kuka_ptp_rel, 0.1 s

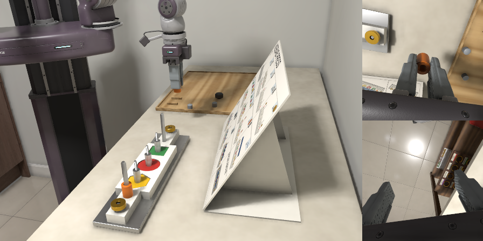R joints -16 -9 32 113 0 44 16, 332 -109 310, 0 0 -100, 0 100 0, 94. L joints 50 29 18 132 1 1 11, 224 386 142, 0 0 -100, -89 46 0, 21. Torso joints 841. Base. Camera 1166 206 465, -89 17 -42, 22 97 -6

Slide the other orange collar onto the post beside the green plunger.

L: PTP_REL {A1 -4.30, A2 0.32, A3 -0.69, A4 -1.99, A5 -0.12, A6 2.36, A7 4.42}
L: GRIP(0.0)
